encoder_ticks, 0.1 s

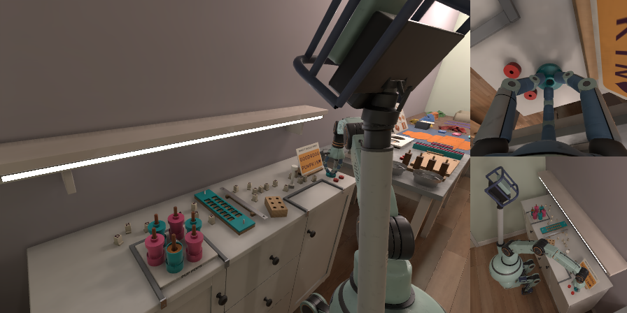R joints 54 43 55 11 74 -3, 388 -511 27, 1 -1 -100, 60 -80 1, 19, tips 0 -15 147, 16 10 147, -15 9 147. Torso joints 88. Base. Camera -152 686 573, 70 -61 -38, -64 -77 5
2660,2538,2676,2170,2887,2017,19,0,-15,147,16,10,147,-15,9,147,88,0,0,2048

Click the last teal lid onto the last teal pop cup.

2660,2539,2674,2171,2889,2017,3,0,-12,145,9,5,144,-8,4,144,88,0,0,2048
